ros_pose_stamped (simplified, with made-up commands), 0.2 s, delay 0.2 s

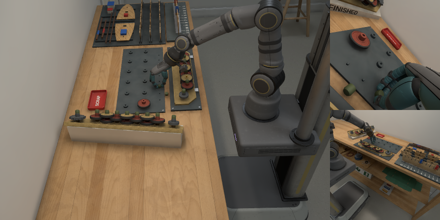R 476 -69 838, 0 0 -100, 100 3 0, 9, tips 13 28 105, 20 50 105, 5 49 105. Base. Camera 427 983 1673, 2 -73 -68, -100 0 -4
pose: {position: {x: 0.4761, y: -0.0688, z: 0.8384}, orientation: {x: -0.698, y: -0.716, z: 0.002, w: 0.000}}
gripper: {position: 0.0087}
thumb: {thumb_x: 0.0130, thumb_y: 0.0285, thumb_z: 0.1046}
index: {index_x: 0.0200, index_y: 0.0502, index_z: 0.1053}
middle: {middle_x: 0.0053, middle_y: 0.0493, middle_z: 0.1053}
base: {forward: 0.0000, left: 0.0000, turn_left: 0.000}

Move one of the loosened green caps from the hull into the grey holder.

pose: {position: {x: 0.4758, y: -0.0686, z: 0.8369}, orientation: {x: -0.698, y: -0.716, z: 0.002, w: 0.000}}
gripper: {position: 0.0129}
thumb: {thumb_x: 0.0130, thumb_y: 0.0263, thumb_z: 0.1047}
index: {index_x: 0.0201, index_y: 0.0537, index_z: 0.1055}
middle: {middle_x: 0.0053, middle_y: 0.0514, middle_z: 0.1054}
base: {forward: 0.0001, left: 0.0001, turn_left: 0.000}
